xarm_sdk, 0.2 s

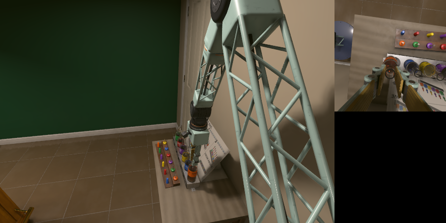R 679 -64 241, -3 1 -100, 100 0 -3, 26. Base. Camera 69 195 967, 84 -14 -52, -16 -99 0
arm.set_servo_cartesian([678.7, -64.4, 241.5, -178.6, -0.5, 89.9])
arm.set_gripper_position(128)
base.move(0.0, 0.0, 0.0)

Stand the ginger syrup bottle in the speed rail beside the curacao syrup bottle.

arm.set_servo_cartesian([694.3, -70.8, 241.9, -179.9, -0.1, 89.9])
arm.set_gripper_position(1)
base.move(0.1, -0.1, 0.0)
